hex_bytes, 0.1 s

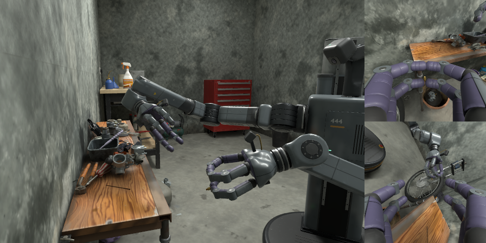R -41 197 801, 61 40 -69, -24 -74 -63, 94, tips 22 -56 176, 22 56 176, -22 56 176, -22 -56 176. L 62 268 587, -95 31 3, 4 0 100, 0, tips 22 8 153, 22 -6 152, -22 -11 156, -22 10 156. Camera 337, 0 18 98, 100 0 0

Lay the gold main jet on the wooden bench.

80080080080080080060C8008008008008008008008008008008008008277DF8E5800800800FFF7FF8198148007DA8208007E081F800820819
